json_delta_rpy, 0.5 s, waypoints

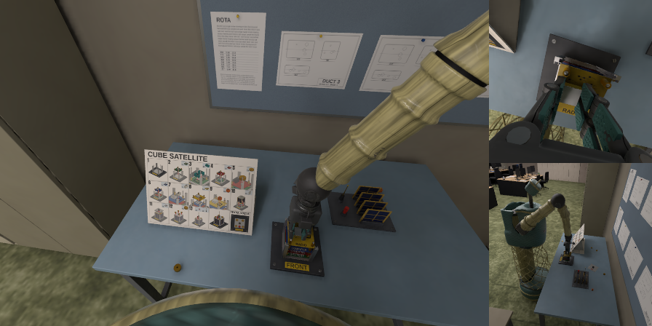R 511 -40 122, 1 0 -100, 16 -99 0, 27. Base. Camera 128 24 749, 70 22 -68, 30 -95 0

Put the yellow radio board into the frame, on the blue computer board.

{"arm": {"position": {"x": 0.2, "y": 0.1, "z": -11.5}, "rotation": {"roll": 0.0, "pitch": 0.2, "yaw": 0.0}, "grip": 0.00}}
